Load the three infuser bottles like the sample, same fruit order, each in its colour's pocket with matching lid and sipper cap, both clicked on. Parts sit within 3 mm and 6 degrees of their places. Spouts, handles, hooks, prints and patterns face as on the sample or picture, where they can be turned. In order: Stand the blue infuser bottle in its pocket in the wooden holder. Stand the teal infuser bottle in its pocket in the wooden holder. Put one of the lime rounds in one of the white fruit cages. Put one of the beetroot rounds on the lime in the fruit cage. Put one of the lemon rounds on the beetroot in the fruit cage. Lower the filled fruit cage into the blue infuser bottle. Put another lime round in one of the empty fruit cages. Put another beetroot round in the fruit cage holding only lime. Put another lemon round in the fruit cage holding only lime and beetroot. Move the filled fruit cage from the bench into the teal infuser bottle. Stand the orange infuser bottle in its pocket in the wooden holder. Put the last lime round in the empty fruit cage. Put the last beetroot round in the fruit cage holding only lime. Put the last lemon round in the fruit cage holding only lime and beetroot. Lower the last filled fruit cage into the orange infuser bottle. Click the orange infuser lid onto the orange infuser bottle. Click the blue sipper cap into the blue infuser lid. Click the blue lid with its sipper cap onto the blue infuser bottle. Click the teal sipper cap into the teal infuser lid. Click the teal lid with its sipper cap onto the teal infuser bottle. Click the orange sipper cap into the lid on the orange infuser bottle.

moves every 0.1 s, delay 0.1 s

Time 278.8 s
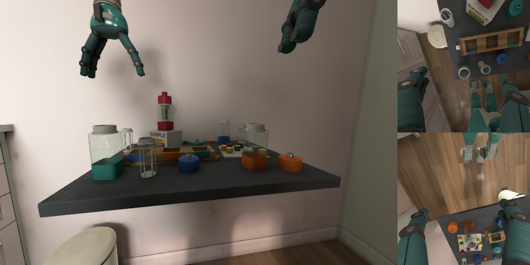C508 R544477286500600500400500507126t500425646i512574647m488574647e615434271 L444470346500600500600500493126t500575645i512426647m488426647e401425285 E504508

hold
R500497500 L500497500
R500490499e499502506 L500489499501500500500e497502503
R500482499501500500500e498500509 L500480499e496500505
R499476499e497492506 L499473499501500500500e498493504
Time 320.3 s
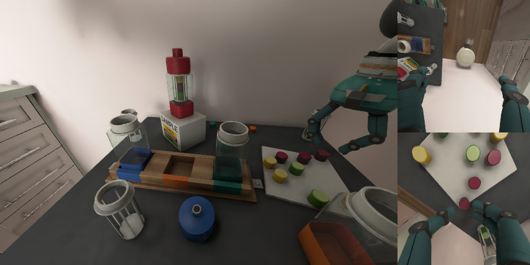C533 R582547311501600500440501580032t500475646i512524647m488524647e625476253 L403484316501600500400501506126t500575645i512426647m488426647e374446250 E504533

R500514500
R501515501t500505500i500496500m500496500
R500513501t500506500i500495500m500495500
R500509500t500506500i500495500m500495500
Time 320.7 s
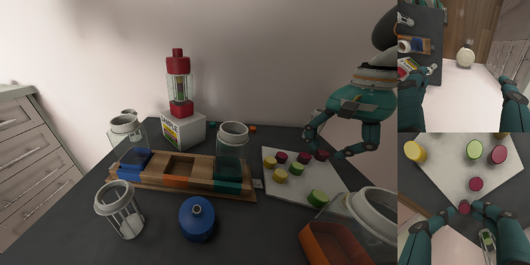C533 R582552312501600500440501580031t500476646i512523647m488524647e625478253 L403484316501600500400501506126t500575645i512426647m488426647e374446250 E504533

Rt500506500i500495500m500495500
Rt500506500i500495500m500495500
R500500500t500501500i500495500m500499500
Rt500504498i500498499m500498499
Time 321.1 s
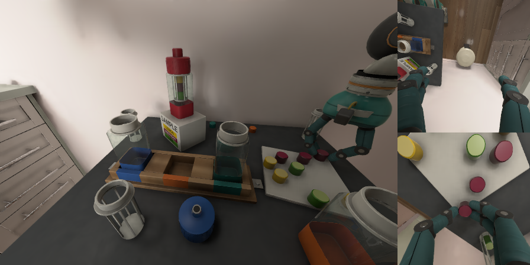C533 R582554312501600500440501580019t500482646i512518647m488519647e624480253 L403484316501600500400501506126t500575645i512426647m488426647e374446250 E504533

Rt500507497i500496498m500495498
Ri500497498
Ri500495499
Ri500495499
R500499500
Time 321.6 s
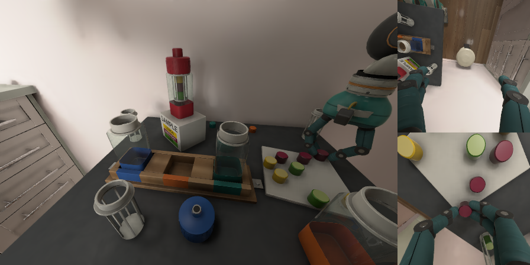C533 R582554312501600500440501580018t500483646i512518647m488518647e624480253 L403484316501600500400501506126t500575645i512426647m488426647e374446250 E504533

R500494502
R501486505
R503474509
R505464515
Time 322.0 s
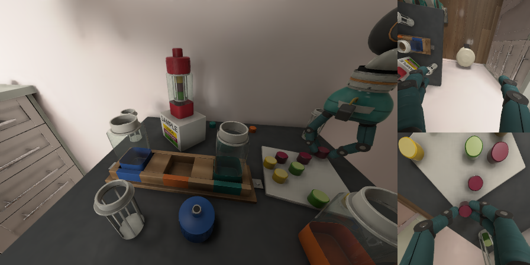C533 R583551313501600500440501580018t500483646i512518647m488518647e624478253 L403484316501600500400501506126t500575645i512426647m488426647e374446250 E504533

R508459524
R510460531
R512464538
R513471541500500499500
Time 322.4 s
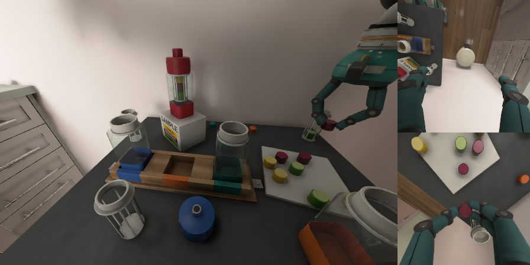C533 R586535322500600500440500580018t500483646i512518647m488518647e622472258 L403484316501600500400501506126t500575645i512426647m488426647e374446250 E504533

R511484536
R509495527e480495517
R505503515
R502506505
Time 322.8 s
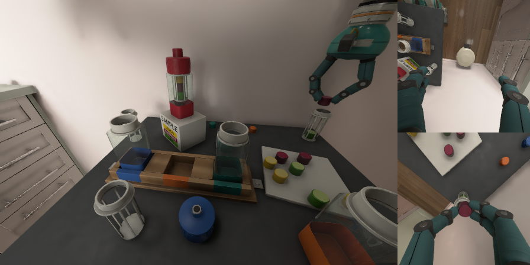C533 R591527337500600499440501580018t500483646i512518647m488518647e612469266 L403485316501600500400501506126t500575645i512426647m488426647e374446250 E504533

hold
R501502500
hold
hold
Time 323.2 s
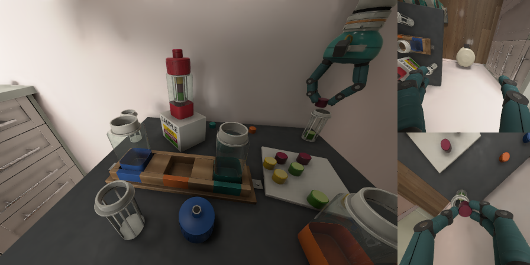C533 R591529338501600500440501580018t500483646i512518647m488518647e611470267 L403485316501600500400501506126t500575645i512426647m488426647e374446249 E504533

hold
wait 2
R503497497
R507496494
R506499495
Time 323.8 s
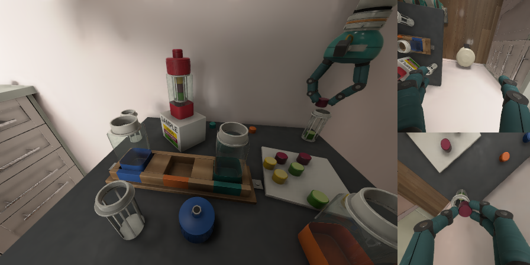C533 R589530339501600500441501581018t500483646i512518647m488518647e609471267 L401486318501600500400501507126t500575645i512426647m488426647e371448251 E504533

R503504498
R501504500
hold
hold
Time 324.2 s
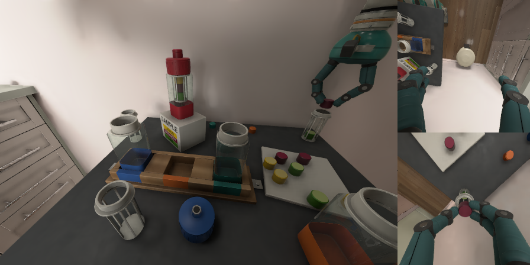C533 R591531337501600500441500581018t500483646i512518647m488518647e611472266 L401486318501600500400501507126t500575645i512426647m488426647e371448252 E504533

hold
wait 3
R500502499
R501505499
R501507499
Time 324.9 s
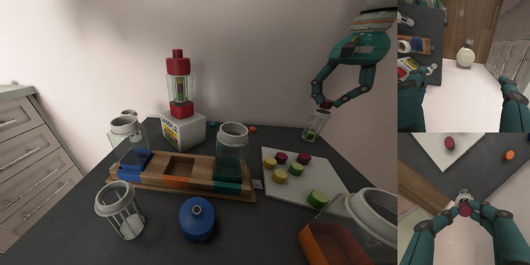C533 R591531337501600500441501581018t500483646i512518647m488518647e611472266 L401486318501600500400501507126t500575645i512426647m488426647e371448251 E504533

R500508500
R500507500
R500505500t500505498i500496498m500496499
Rt500502500i500499500m500499500
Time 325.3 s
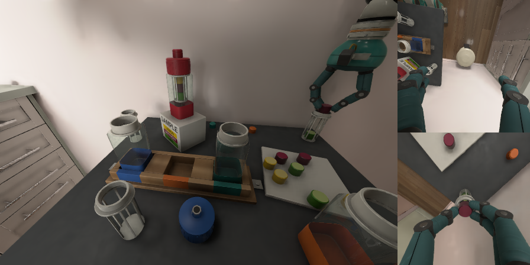C533 R592534337501600500441501581018t500483646i512518647m488518647e611473266 L401486318501600500400501507126t500575645i512426647m488426647e371448251 E504533

Rt500499500i500501500m500501500
Rt500498500i500502500m500502500
Rt500497500i500503500m500504500
Rt500496500i500505500m500505500
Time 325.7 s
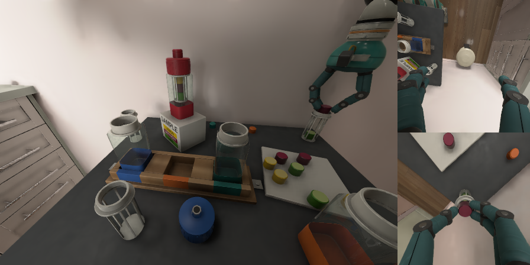C533 R591535337501600500441501581022t500481646i512519647m488520647e611474266 L401486318501600500400501507126t500575645i512426647m488426647e371448252 E504533

Rt500494500i500505500m500505500
Rm500502500
hold
R500499500
R500494499
